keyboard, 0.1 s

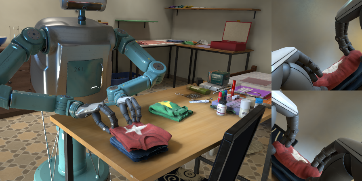R -68 383 834, 68 63 -38, 50 -77 -39, 22, tips 15 28 125, 21 66 125, 4 65 125. L 8 383 897, 33 62 -71, -35 78 52, 22, tips 15 -28 124, 21 -65 125, 4 -65 125. Base. Camera 440, 1 28 96, 100 -4 0

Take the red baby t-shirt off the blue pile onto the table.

R> a1 w2 L> a1 w1 x1
